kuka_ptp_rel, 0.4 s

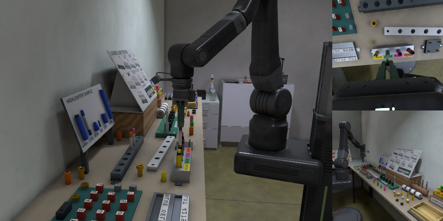R joints -55 21 102 0 57 41, 334 279 181, 0 0 -100, 25 -97 0, 9. Torso joints 443. Base. Camera 54 1136 437, 35 -91 -23, -93 -36 0

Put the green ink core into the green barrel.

PTP_REL {A1 -0.03, A2 6.32, A3 3.61, A4 -0.02, A5 -9.95, A6 0.06}
GRIP(6.6)
